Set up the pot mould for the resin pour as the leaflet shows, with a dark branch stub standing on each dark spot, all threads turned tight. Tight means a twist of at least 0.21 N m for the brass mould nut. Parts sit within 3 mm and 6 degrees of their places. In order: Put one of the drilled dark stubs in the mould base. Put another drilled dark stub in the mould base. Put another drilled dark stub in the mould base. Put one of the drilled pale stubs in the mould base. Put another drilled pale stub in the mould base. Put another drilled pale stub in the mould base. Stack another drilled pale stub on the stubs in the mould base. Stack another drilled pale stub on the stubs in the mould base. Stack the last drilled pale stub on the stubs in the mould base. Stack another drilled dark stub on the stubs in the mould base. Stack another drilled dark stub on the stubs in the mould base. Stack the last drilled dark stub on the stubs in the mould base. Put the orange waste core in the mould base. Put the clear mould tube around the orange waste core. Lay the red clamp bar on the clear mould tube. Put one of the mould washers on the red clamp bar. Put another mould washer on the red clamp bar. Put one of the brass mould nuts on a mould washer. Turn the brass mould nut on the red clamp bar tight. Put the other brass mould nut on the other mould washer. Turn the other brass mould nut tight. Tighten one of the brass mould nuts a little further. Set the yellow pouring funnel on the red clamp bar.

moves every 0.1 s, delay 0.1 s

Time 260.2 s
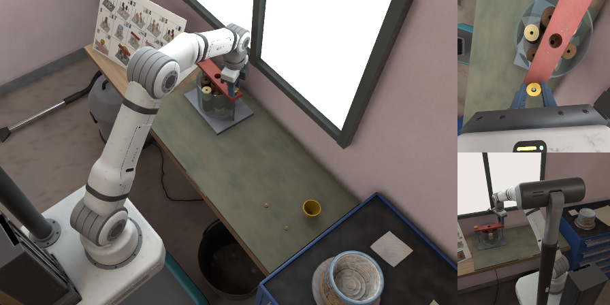C557 R509776486500600499554501584029e460680418

R500500500500564500500
R500500500500563500500
R500501500500557500500
R500500500500548500500
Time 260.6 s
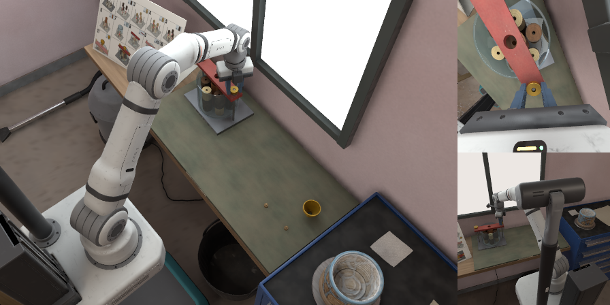C557 R509776486499600499599501512029e461680417

R500500500500529500500
R500500500500512500500
hold
hold
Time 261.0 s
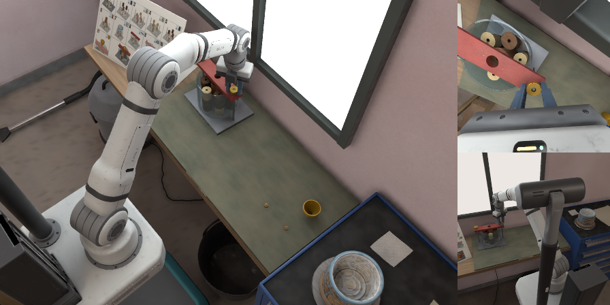C557 R509776486500600499595500468029e460680417

R500500500500499500510
R500500500500496500508
R500500500500482500500
R499500500500466500500
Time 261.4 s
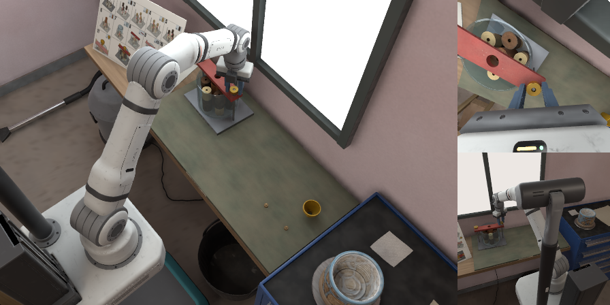C557 R509776486500600499596500471038e460680417

R499500499500451500500
R500500499500442500500
R500500500500437500500
R500500500500435500500
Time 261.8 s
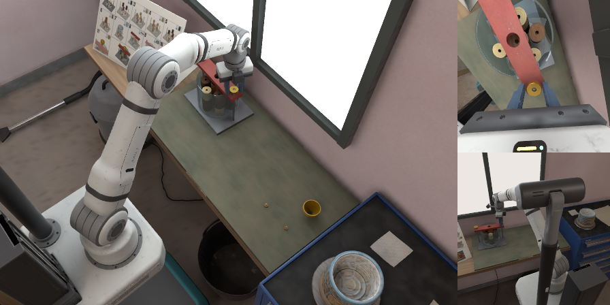C557 R509776486500600499592501539037e460680417

R500500500500435500500
R500499500500436500500
R500499500500436500500
R500500500500436500500
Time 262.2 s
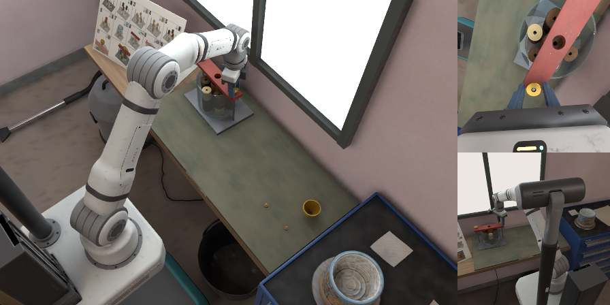C557 R509776486500600499528501596037e460680418

R500500499500436500500
R500500499500436500500
R500500500500435500500
R500500500500435500500
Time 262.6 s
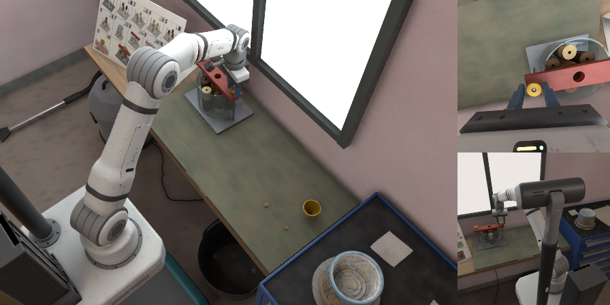C557 R509776486500600499443501582037e460680417

R500500500500436500500
R500499500500436500500
R500499500500436500500
R500499500500436500500
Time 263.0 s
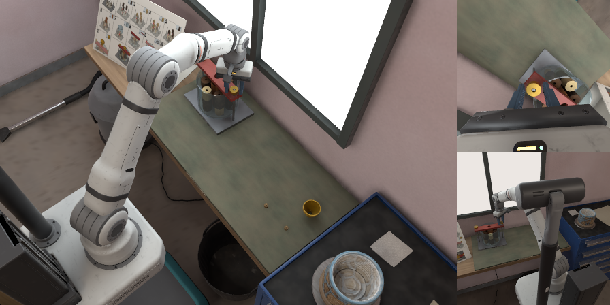C557 R509776486500600499402500519037e460680417

R500500500500436500500
R500500500500435500500
R500500500500435500500
R500500500500436500500
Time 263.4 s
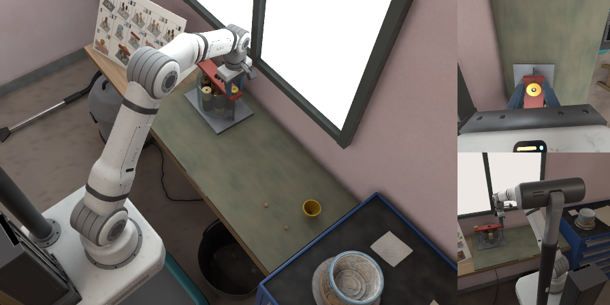C557 R509776486500600499431499428037e460680417

R500500500500436500500
R499500500500437500500
R499500500500443500500
R499499500501453500500
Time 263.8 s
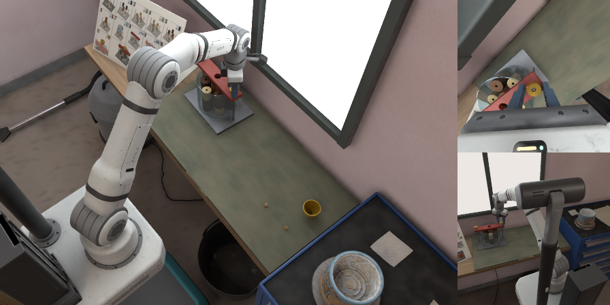C557 R509776486500600499511499401037e460680418

R500499500501471500500
hold
hold
hold
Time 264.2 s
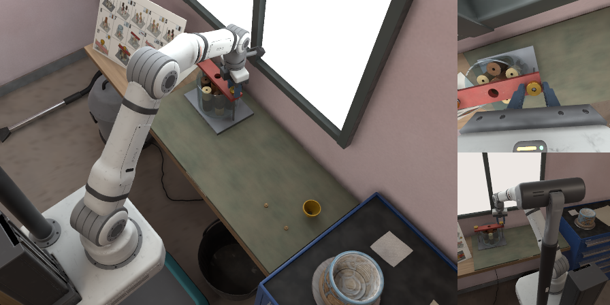C557 R509776486500600500544500410037e460680417

R500500499500500500483
R500500499500503500500
R500500500500518500500
R500500500500534500500
R500500500500550500500
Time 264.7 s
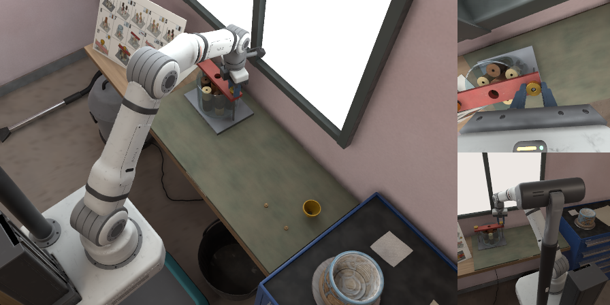C557 R509776486500600500536500407029e460679417

R500500500500559500500
R500500500500563500500
R500500500499564500500
R500500500499564500500
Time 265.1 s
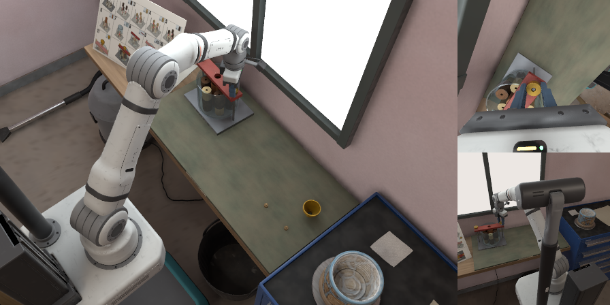C557 R509776486500600500473500404029e460679417

R500500500500565500500
R500500499500565500500
R500500499500565500500
R500500499500564500500
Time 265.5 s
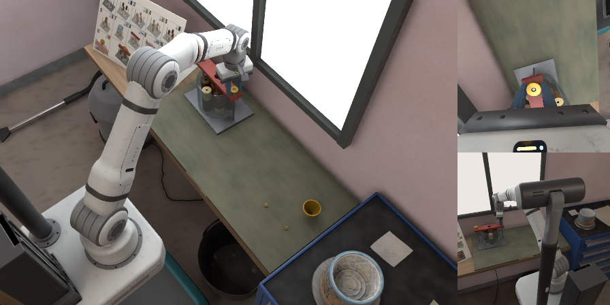C557 R509776486501600499408500460029e460680417

R500500499500564500500
R500500499500564500500
R500500499500565500500
R499500499500565500500
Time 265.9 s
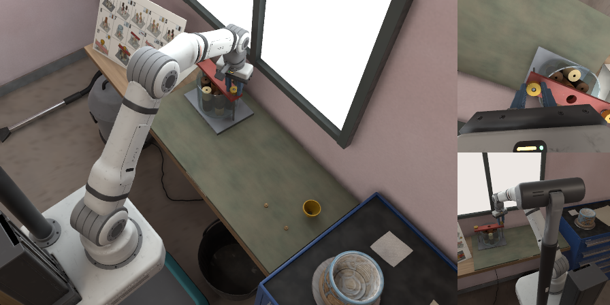C557 R509776486500600499417501555029e460680418

R499500499500564500500
R499500500500564500500
R499500500500564500500
R499500500500565500500
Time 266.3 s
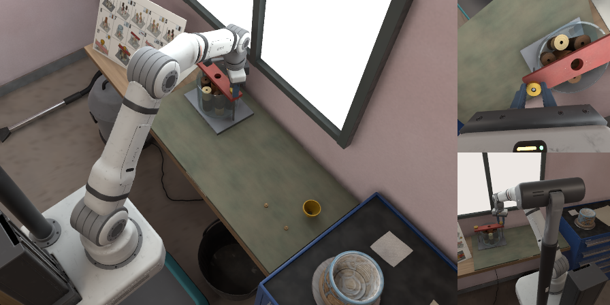C557 R509777486500600499490501600029e460680418

R499500500500565500500
R499500500500564500500
R499500500500564500500
R499500500500564500500
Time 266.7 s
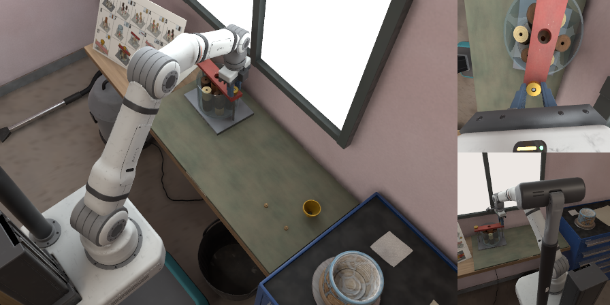C557 R509777486500600499571501570029e461680418

R499500500500563500500
R499500500500557500500
R500500500500548500500
R500500500500529500500
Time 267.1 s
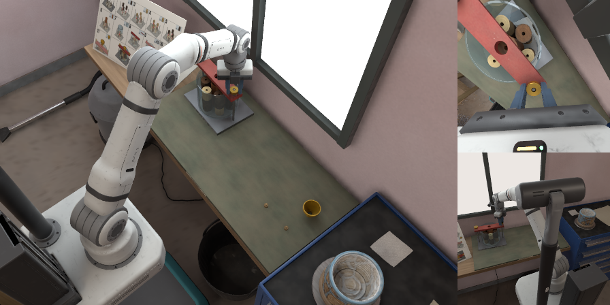C557 R509777486500600499600500502029e461680417

R500500500500512500500
hold
hold
R500500500500499500510
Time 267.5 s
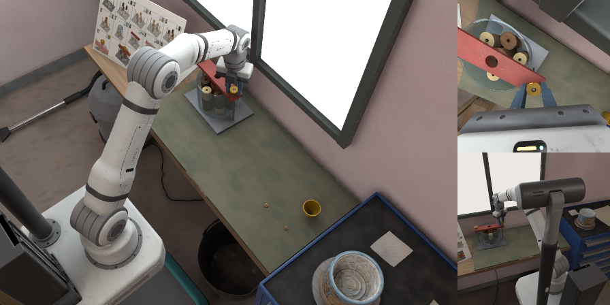C557 R509777486500600499595500467029e460680417

R500500500500496500508
R500500500500482500500
R500500500500466500500
R500499500500451500500
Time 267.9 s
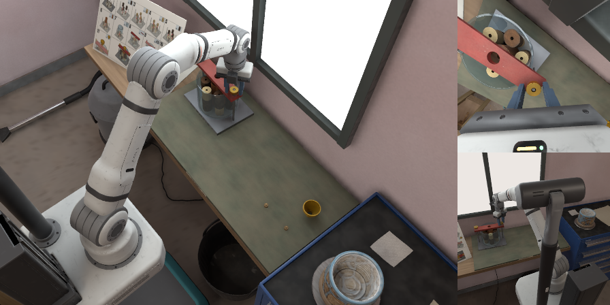C557 R509777486500600499598500483037e461680417

R500499500500442500500
R500500500500437500500
R499500500500435500500
R499500500500435500500
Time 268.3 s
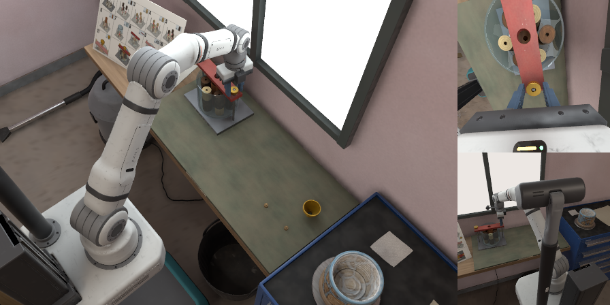C557 R509777486500600499581501558037e461680418

R500499500500436500500
R500500499500436500500
R500500499500436500500
R500500500500436500500
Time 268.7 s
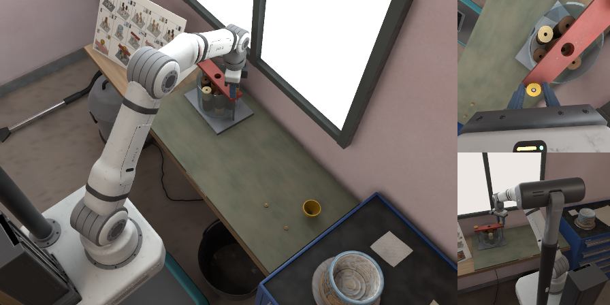C557 R509777486500600499506501600037e460680418

R500499500500436500500
R500500500500435500500
R500500500500435500500
R500500500500436500500
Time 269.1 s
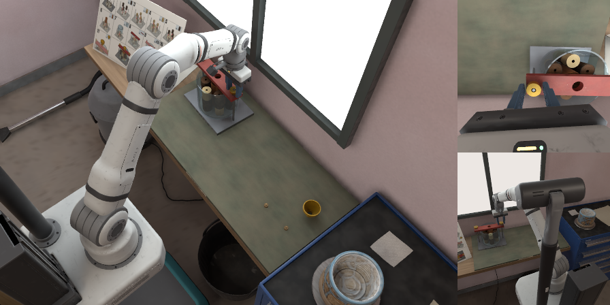C557 R509777486500600499434501575037e460680417

R500499500499436500500
R500499500500436500500
R500500500500435500500
R500500499500436500500
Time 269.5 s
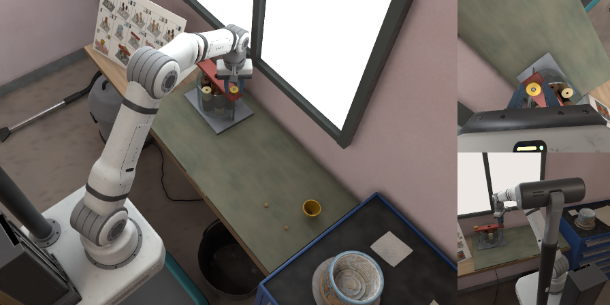C557 R509777486500600499401500486037e460680418

R500500500500436500500
R500499500500436500500
R500500500500435500500
R500500500500435500500
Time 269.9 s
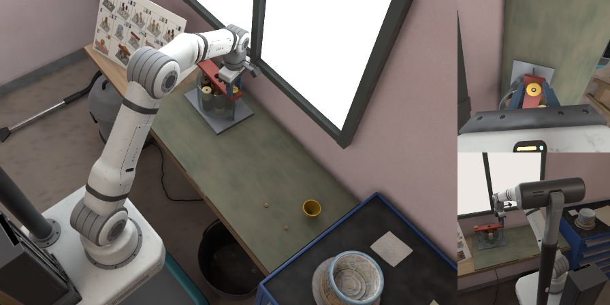C557 R509777486500600499448499414037e460680418

R500500500500437500500
R500500500501443500500
R500500500501453500500
R500499500500471500500
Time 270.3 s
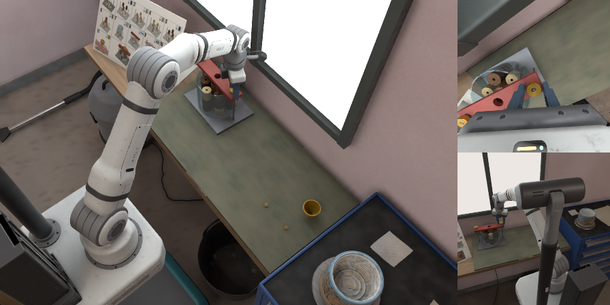C557 R509777486500600500528500404037e460680417

R500499500
hold
hold
R499500500500501500483
R499500500500504500500
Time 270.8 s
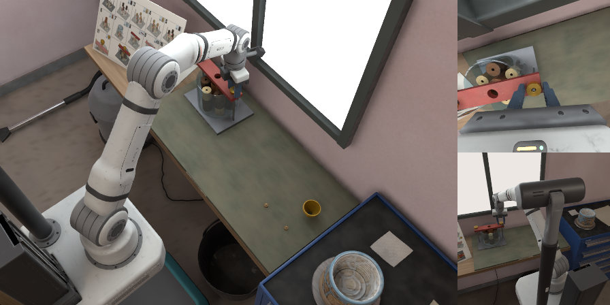C557 R509777486500600499544499410037e460680417

R500500500500517500500
R500499500500534500500
R500500500500550500500
R500500500500559500500
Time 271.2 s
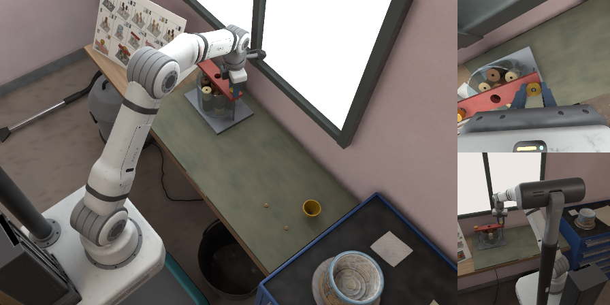C557 R509777486500600499523499403029e460680418

R500500500500563500500
R500500500500564500500
R500500500500564500500
R500500500500564500500
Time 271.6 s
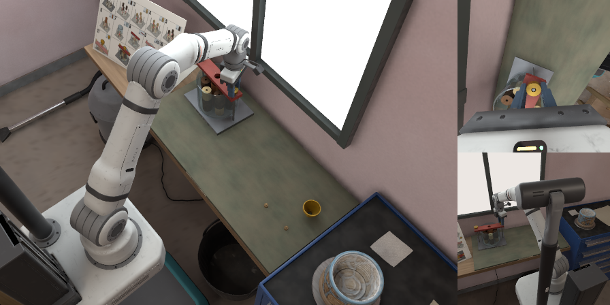C557 R509777486500600499443499418029e460680418

R500500500500565500500
R500500500500565500500
R500500500500565500500
R500500499500564500500
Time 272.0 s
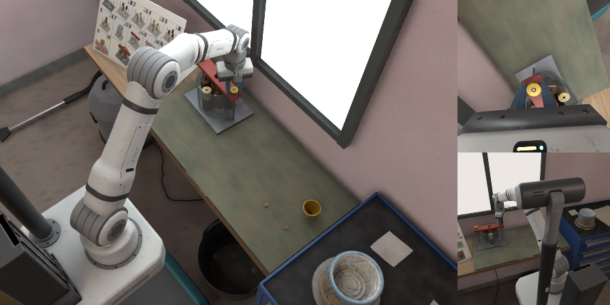C557 R509777486500600499400500493029e460680418

R500500499499564500500
R500500499499564500500
R500500500500565500500
R500500500500565500500
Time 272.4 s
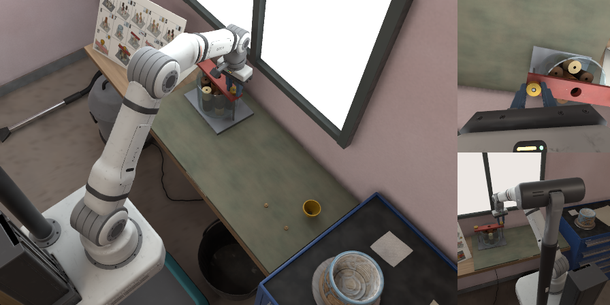C557 R509777486500600498431501572029e461680418

R499500500500564500500
R499500500500564500500
R499500500500564500500
R499500500500565500500
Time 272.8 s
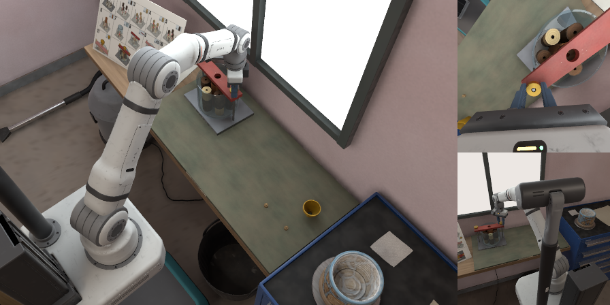C557 R509777486499600499512501599029e461680418

R499500500500565500500
R499500500499564500500
R499500500499564500500
R500500500500563500500
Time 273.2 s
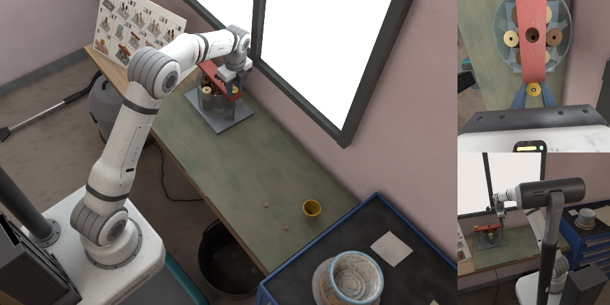C557 R509777486500600499579501562029e461680418

R500500500500557500500
R500500500500547500500
R500500500500529500500
hold
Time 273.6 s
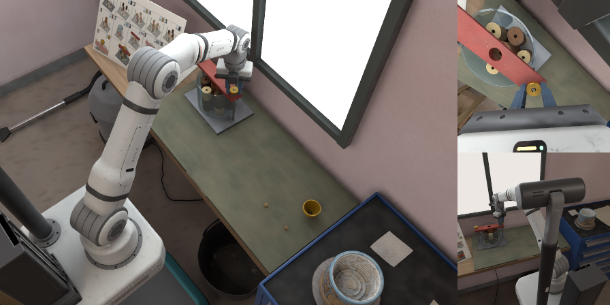C557 R509777486500600499598500478029e461680418

hold
hold
R500500500500500500510
R500500500500497500508
R500500500500484500500
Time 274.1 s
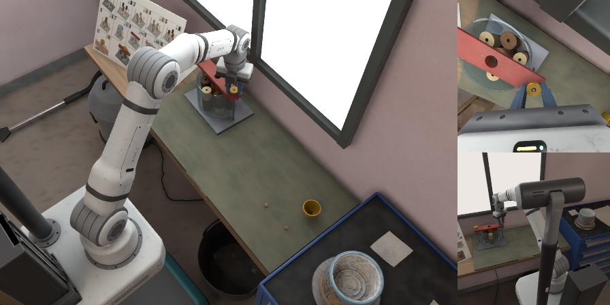C557 R509777486500600499595500468029e461680418

R500500500500468500500
R500499500500454500500
R499499500500445500500
R499500500500441500500
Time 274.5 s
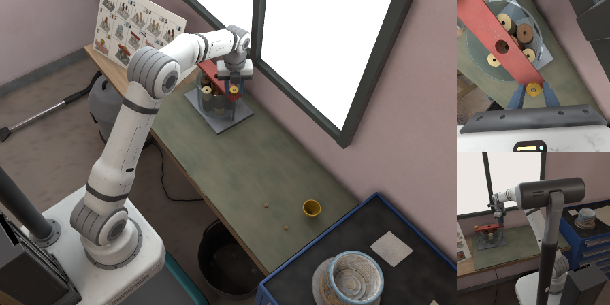C557 R509777486500600499600500505037e461680418

R500500500500440500500
R500500500500440501500
R500499499500440501500
R500500499500440500500
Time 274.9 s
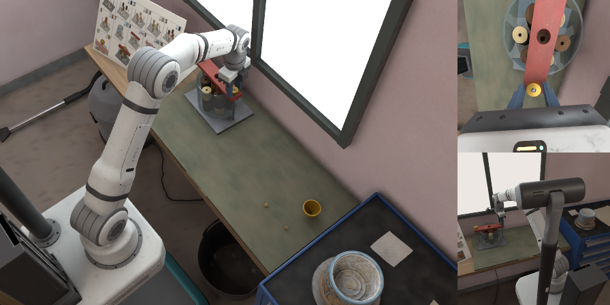C557 R509777486499600499556502583037e461680418

R500500499500440500500
R500500500500440500500
R500500500500440500500
R500500500500440500500
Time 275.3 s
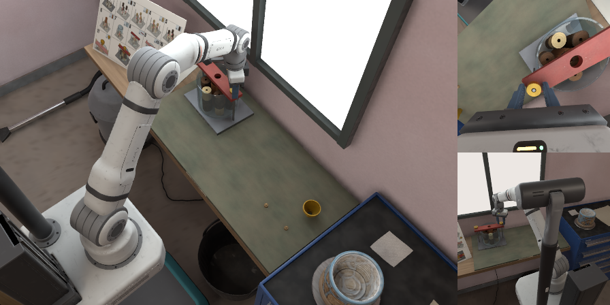C557 R509777486500600498477501597037e461680418

R500499500500440500500
R500499500500440500500
R500500500500440500500
R500500500500440500500
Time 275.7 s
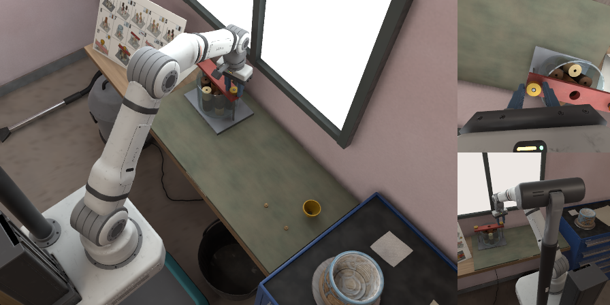C557 R509777486500600499413501549037e460680418

R500500500500440500500
R500499500500441500500
R500499500500441500500
R500500500500440500500
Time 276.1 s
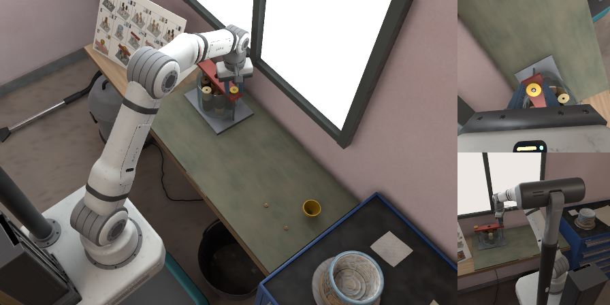C557 R509777486500600499405500470037e460680418

R500500500500441500500
R500500500500447500500
R500499500500456500500
R500500500500473500500
